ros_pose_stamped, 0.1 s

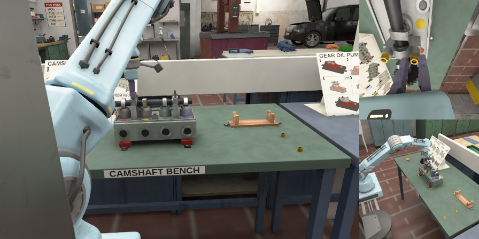R 654 -51 179, 0 -1 -100, -98 -21 0, 20. Base. Camera -208 -170 395, 94 -4 -34, -5 -100 -2
pose: {position: {x: 0.6545, y: -0.0513, z: 0.1793}, orientation: {x: 0.777, y: -0.629, z: 0.003, w: 0.002}}
gripper: {position: 0.0197}
base: {forward: 0.0000, left: 0.0000, turn_left: 0.000}

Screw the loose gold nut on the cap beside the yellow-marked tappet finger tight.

pose: {position: {x: 0.6558, y: -0.0550, z: 0.1792}, orientation: {x: 0.893, y: -0.449, z: -0.001, w: 0.002}}
base: {forward: 0.0000, left: 0.0001, turn_left: 0.000}
